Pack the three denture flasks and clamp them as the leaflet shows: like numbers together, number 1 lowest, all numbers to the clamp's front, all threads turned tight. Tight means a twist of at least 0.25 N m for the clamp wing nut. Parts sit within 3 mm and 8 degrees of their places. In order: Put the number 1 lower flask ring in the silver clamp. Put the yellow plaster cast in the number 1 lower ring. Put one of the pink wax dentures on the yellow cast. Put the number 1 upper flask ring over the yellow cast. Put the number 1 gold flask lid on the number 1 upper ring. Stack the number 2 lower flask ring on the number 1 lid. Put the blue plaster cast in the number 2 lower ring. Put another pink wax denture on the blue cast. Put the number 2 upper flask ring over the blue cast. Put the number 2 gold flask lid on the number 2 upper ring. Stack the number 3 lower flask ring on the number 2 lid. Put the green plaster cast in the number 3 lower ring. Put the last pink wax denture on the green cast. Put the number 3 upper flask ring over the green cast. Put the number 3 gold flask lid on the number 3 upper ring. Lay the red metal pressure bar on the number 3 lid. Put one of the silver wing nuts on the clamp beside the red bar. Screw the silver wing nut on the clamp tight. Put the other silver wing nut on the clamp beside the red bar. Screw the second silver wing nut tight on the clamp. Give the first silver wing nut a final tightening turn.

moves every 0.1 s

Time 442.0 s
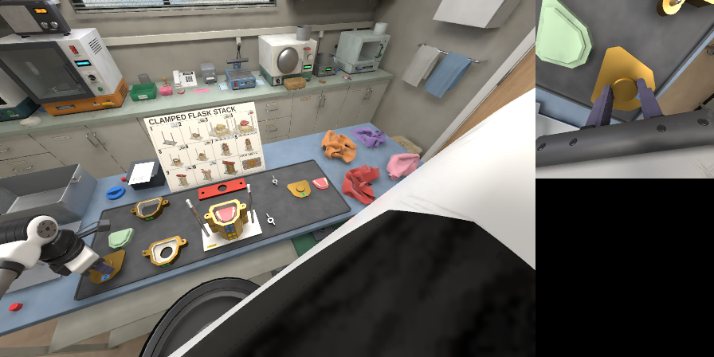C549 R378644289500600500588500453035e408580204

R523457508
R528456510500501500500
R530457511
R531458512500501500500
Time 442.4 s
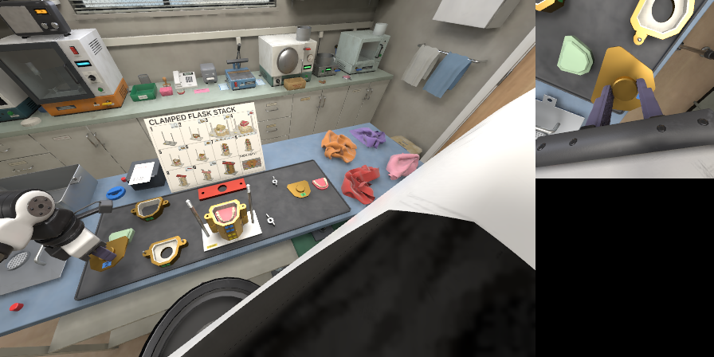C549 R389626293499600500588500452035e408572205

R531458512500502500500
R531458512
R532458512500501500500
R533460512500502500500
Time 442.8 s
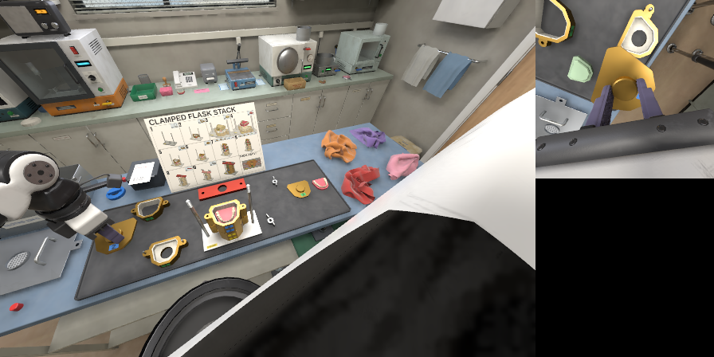C549 R403608298499600500587501450035e408562209

R534461513
R536464514500502500500
R539468515
R542474516500502500500
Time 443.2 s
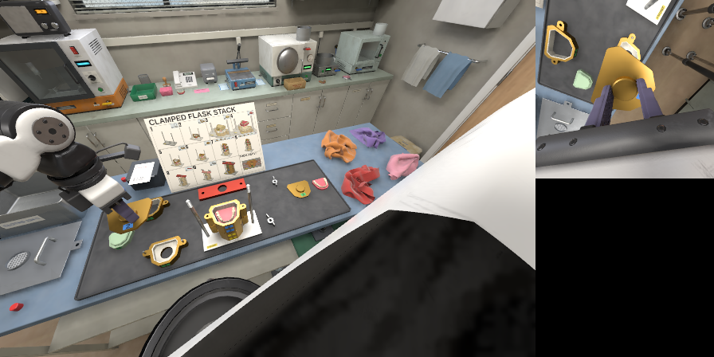C549 R419592304498600500585501448035e407552216

R545479517
R547485517500502499500
R548490518
R549496518500502500500
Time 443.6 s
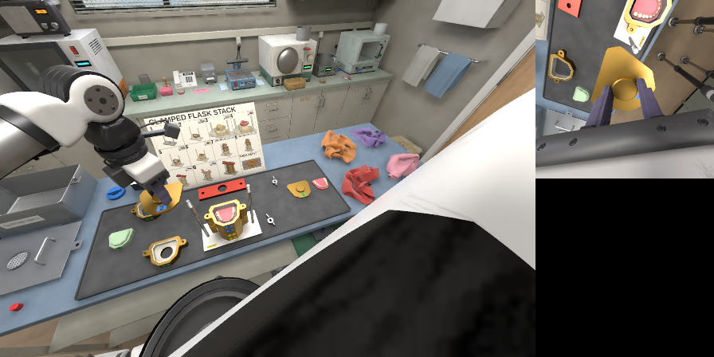C549 R439586311499600500584501445035e407543229

R549501518e498493541
R548508518501502500500e496503546
R545516517e495511548
R534528513500501500500e493520542
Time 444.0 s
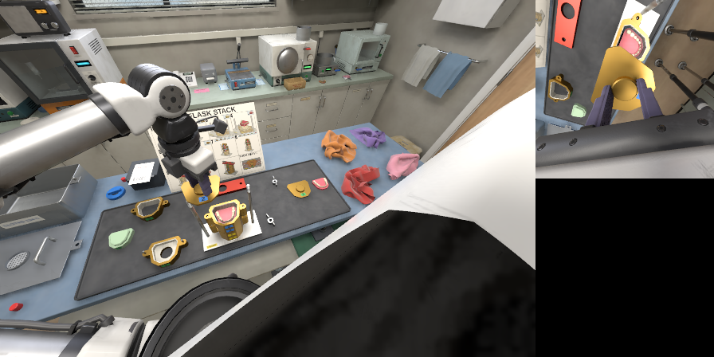C549 R460589319498600500582502443035e406542248

R523539509500501500500
R512546504500502499500
R504545501
R500537500
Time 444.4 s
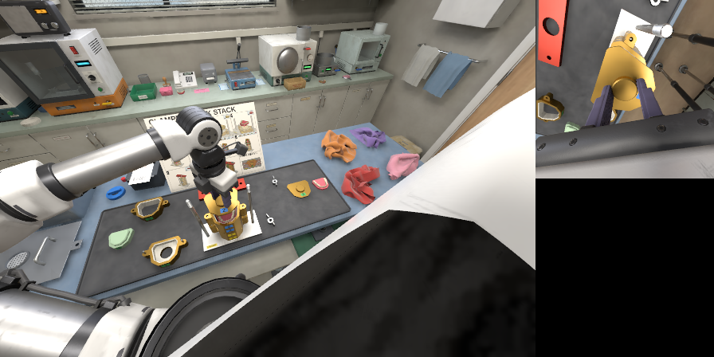C549 R466609322499600500581501441035e404551257

R499526499
R500512499
R500502500
hold
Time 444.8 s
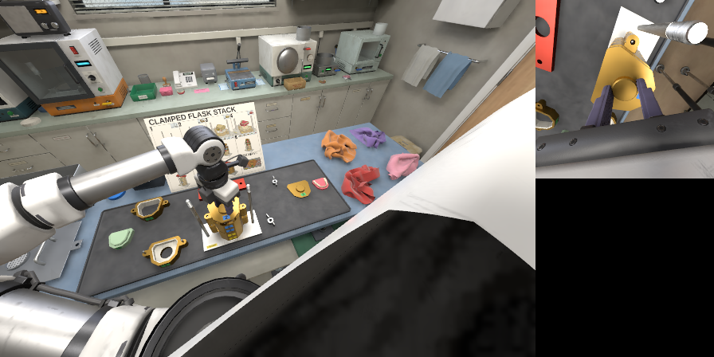C549 R466616322499600500581501442035e403554258

hold
R500500500
R500501500501501500500
R500502500
R500503499
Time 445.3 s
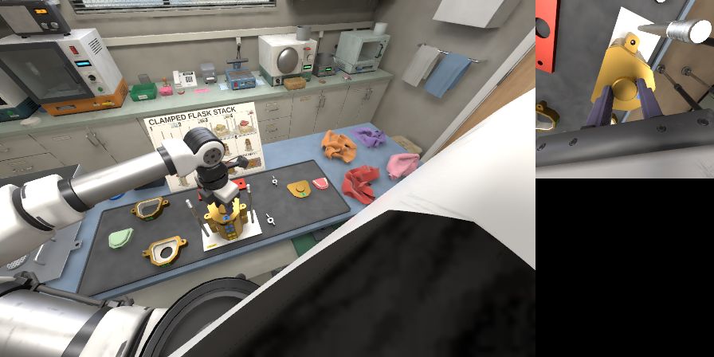C549 R466617322499600501581502441035e403555257

R500503499
R500503500
R500503500
R500503500
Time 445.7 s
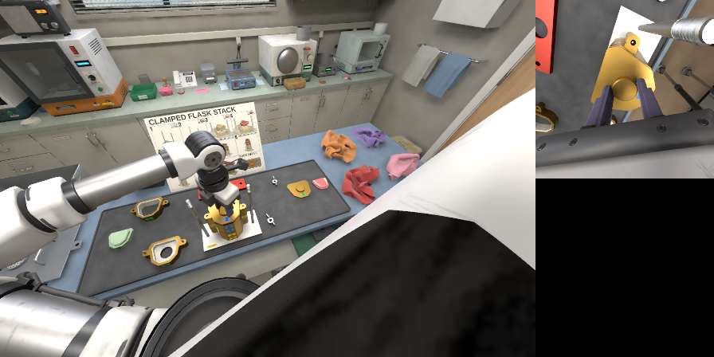C549 R466619322499600501581502441035e403555258

R500502500
R500502500
R500502500
R500499500
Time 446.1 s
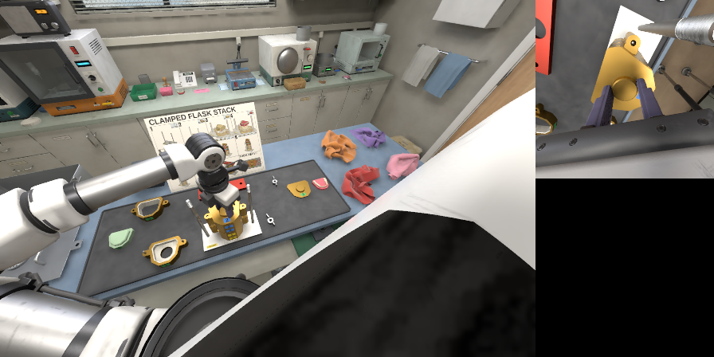C549 R466620322499600501581501441035e402556258

hold
hold
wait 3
R500499500500500500512
R500500500
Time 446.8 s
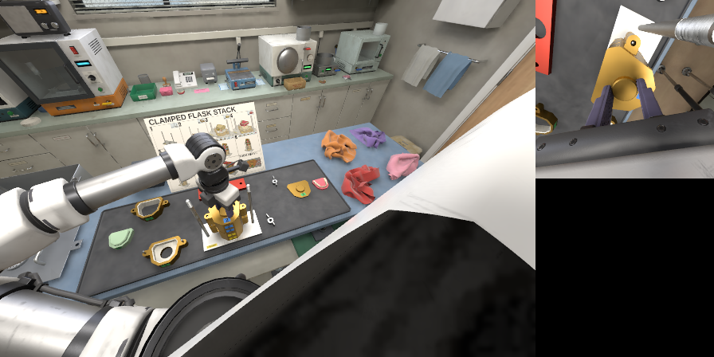C549 R466620322499600501581501441035e403556258

hold
hold
hold
R500492500
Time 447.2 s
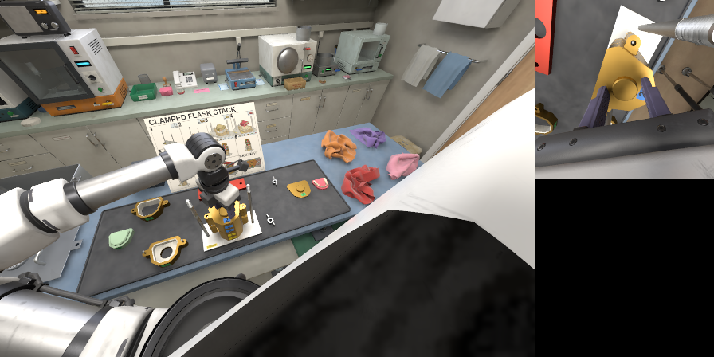C549 R466620322499600501581501441047e403556258

R500480500
R500467500
R500456500
R495451498
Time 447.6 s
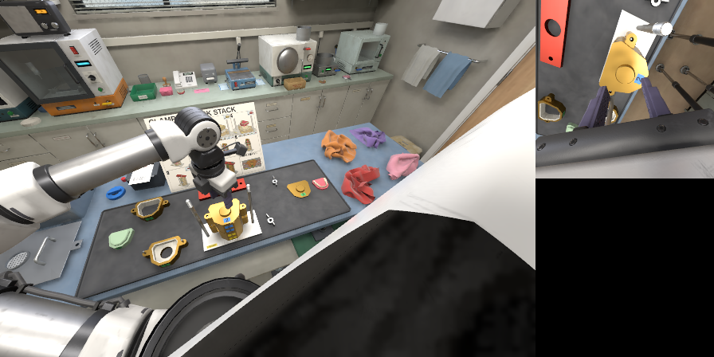C549 R466603322499600501581502441047e404550256

R487451495
R475461490500499500500
R461476485500499499540
R453494482499499499540
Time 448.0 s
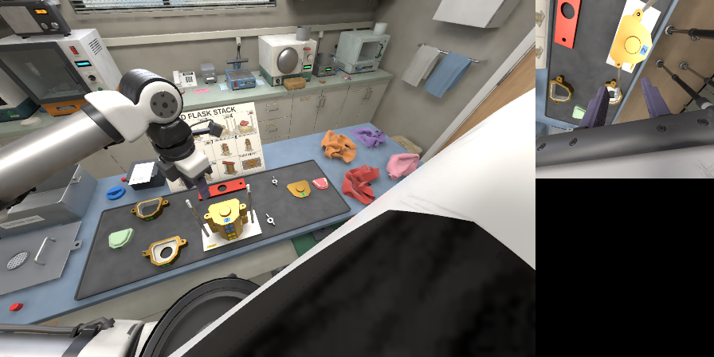C549 R453589316500600501581501442047e404547244

R452509481499498500540
R456522483499498501540e499515458
R461532484500498500540e504510461
R465539486500499500533
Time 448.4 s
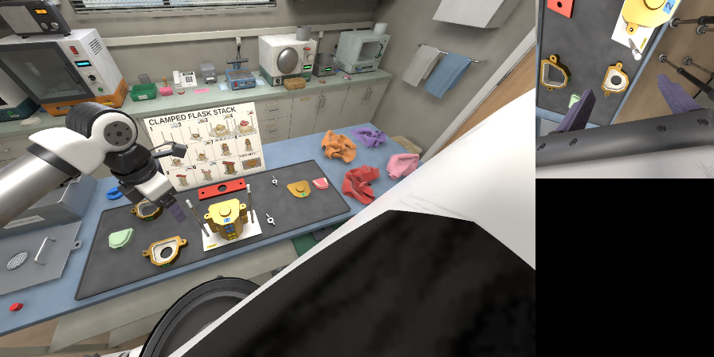C549 R434600309500600501583500444099e403555227

R469542487500499500500
R472545489500498500500
R474546490
R475546490500498501500
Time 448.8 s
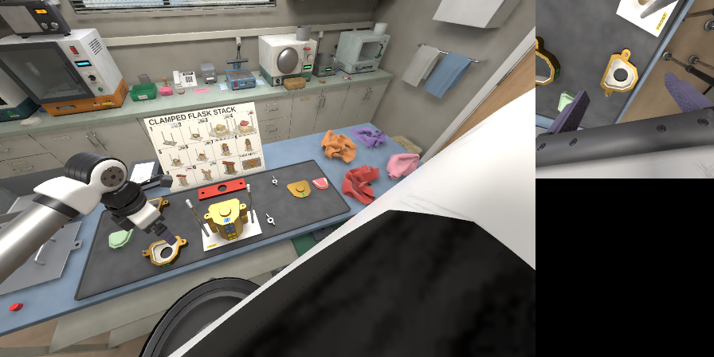C549 R422620304500600500584500446110e404566216

R476545490
R480540492
R486531495
R493519497
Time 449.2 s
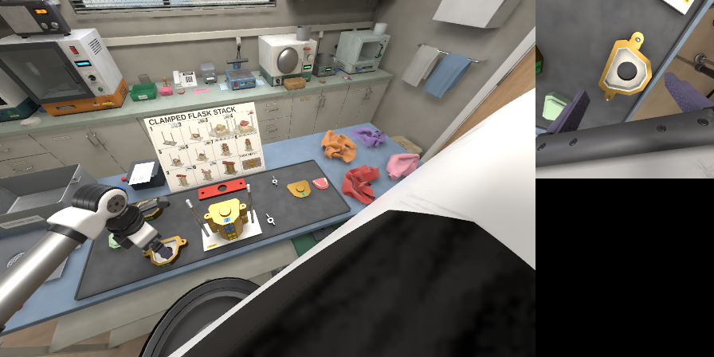C549 R414636301500600500584500446110e405575211

R498507499
hold
hold
R499508500
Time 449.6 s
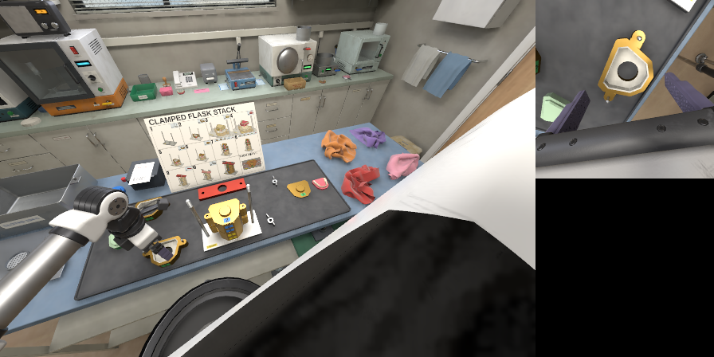C549 R414637301499600500584501446110e405576211

R499516500
R499519501
R500519501
R500516500
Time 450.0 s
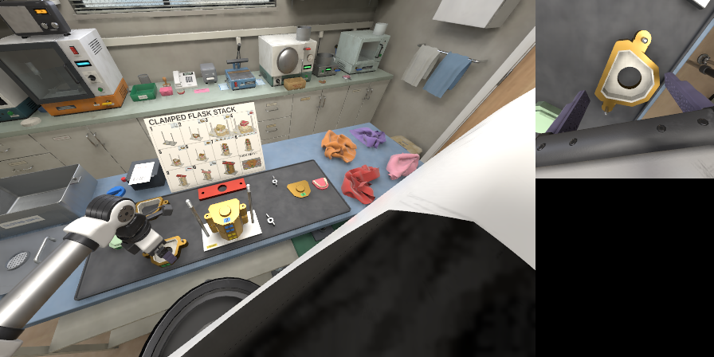C549 R414645301500600500584500446110e405580211

R500512499
R500506500
hold
hold
